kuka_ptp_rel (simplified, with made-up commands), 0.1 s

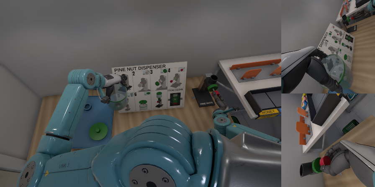R joints 37 -9 -90 39 -37 -52 -118, 530 41 138, 87 50 -1, 34 -61 -71, 28, tips 15 24 124, 22 67 124, 4 67 124. L joints -38 46 42 111 73 -63 -27, 283 504 265, 0 0 -100, -97 23 0, 96, tips 15 13 123, 21 -105 124, 4 -100 126. Torso joints 548. Base. Camera -25 243 836, 50 23 -84, 37 -93 -3

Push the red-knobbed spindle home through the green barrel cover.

R: PTP_REL {A1 0.29, A2 -1.34, A3 -0.10, A4 -2.84, A5 -0.36, A6 1.30, A7 1.00}
R: GRIP(12.4)
L: PTP_REL {A1 0.21, A2 0.18, A3 -0.24, A4 -0.24, A5 -0.01, A6 0.04, A7 0.04}
L: GRIP(85.1)
